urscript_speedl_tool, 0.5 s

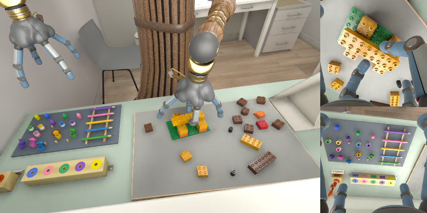R -438 325 566, 0 100 0, 83 0 -56, 195, tips 0 -110 179, 109 0 179, 0 109 179, -109 0 179. L 74 509 448, -9 100 2, -3 -3 100, 36, tips 0 30 178, 118 0 175, -1 -26 176, -118 0 175. Base. Camera 595, -6 71 70, 100 9 0

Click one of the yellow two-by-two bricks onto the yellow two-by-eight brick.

speedl(in_tool([0.001, 0.000, 0.000, 0.00, 0.00, 0.00]), a=5) # right
rq_move(0) # right
set_thumb([0.000, 0.000, 0.000]) # right
set_index([0.000, 0.000, 0.000]) # right
set_middle([0.000, 0.000, 0.000]) # right
set_ring([0.000, 0.000, 0.000]) # right
speedl(in_tool([0.023, -0.083, -0.050, 0.05, -0.06, -0.31]), a=5) # left
rq_move(185) # left
set_thumb([0.000, 0.002, 0.002]) # left
set_index([0.033, 0.000, -0.023]) # left
set_middle([0.000, -0.005, 0.002]) # left
set_ring([-0.031, 0.000, -0.023]) # left
set_base([0.000, 0.000, 0.000])
